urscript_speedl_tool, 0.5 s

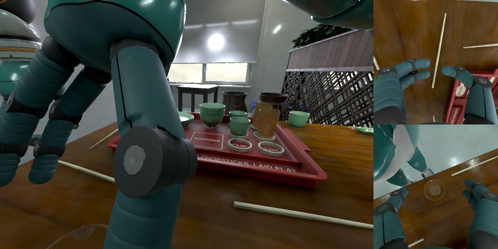R -74 70 56, -29 86 -41, -82 0 57, 112, tips 0 -65 145, 12 64 147, -12 64 146. L -274 131 265, 1 100 1, 28 -1 96, 20, tips 0 19 129, 12 -18 131, -12 -18 131. Base. Head 0 21. Camera 957, 0 35 94, 100 0 0

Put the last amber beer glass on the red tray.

speedl(in_tool([-0.011, -0.003, 0.017, 0.00, 0.00, 0.00]), a=5) # right
rq_move(92) # right
set_thumb([0.000, 0.030, 0.000]) # right
set_index([0.000, -0.035, 0.000]) # right
set_middle([0.000, -0.040, 0.000]) # right
speedl(in_tool([-0.057, -0.001, 0.097, 0.00, 0.00, 0.13]), a=5) # left
rq_move(214) # left
set_thumb([0.000, 0.000, 0.000]) # left
set_index([0.000, 0.000, 0.000]) # left
set_middle([0.000, 0.000, 0.000]) # left
set_base([0.000, 0.000, 0.000])
set_head([0.00, 0.00])
